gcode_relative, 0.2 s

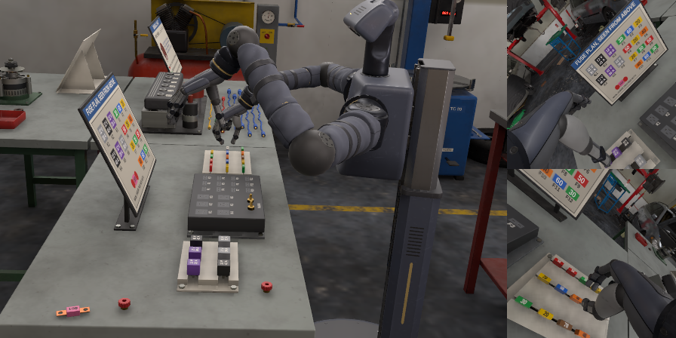R 519 -266 900, 0 0 -100, 97 22 0, 22, tips 15 28 124, 23 66 125, 6 65 125, -10 40 66, -22 39 59. L 462 355 1146, 0 0 -100, -100 0 0, 96, tips 15 12 123, 21 -106 124, 4 -106 125, -13 -107 122, -28 -104 102. Base. Camera 102 1726 1554, 15 -93 -35, -98 -18 5

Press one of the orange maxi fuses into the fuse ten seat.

T1 G91 G1 X0.4 Y0.1 Z-8.3 A0.0 B0.0 C0.0 S21.8
